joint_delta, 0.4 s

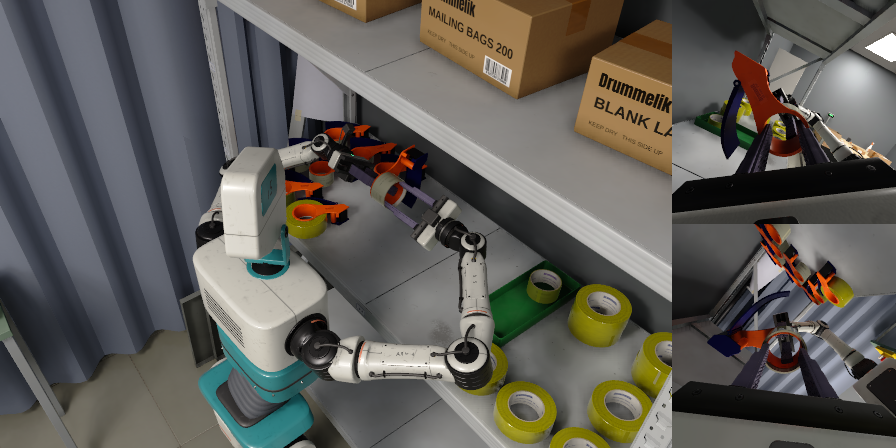R joints 113 56 -100 101 8 45 -116, 451 -31 282, 0 100 0, -82 0 -57, 55. L joints 84 50 -62 102 -26 44 -19, 450 8 281, 1 -100 0, -82 -1 58, 44. Torso joints 389. Base. Camera -441 -936 1301, 46 60 -66, 78 -63 -3

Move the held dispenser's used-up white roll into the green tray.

R501515500492493518507513 L500503502497501503500514 B500500500
